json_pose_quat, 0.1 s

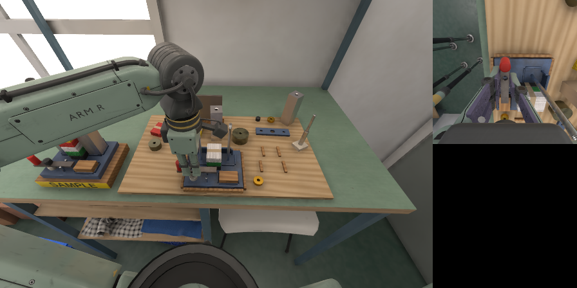R 509 -45 84, 0 0 -100, 95 -32 0, 15. Base. Head -17 47. Camera 232 -24 455, 65 -20 -73, -30 -95 0
{"arm": {"position": [0.509, -0.045, 0.084], "rotation": [0.001, 0.814, 0.581, -0.002], "gripper": 0.015}, "base": [0.000, 0.000, 0.000], "head": [-0.303, 0.816]}

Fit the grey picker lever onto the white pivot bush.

{"arm": {"position": [0.510, -0.045, 0.081], "gripper": 0.000}}
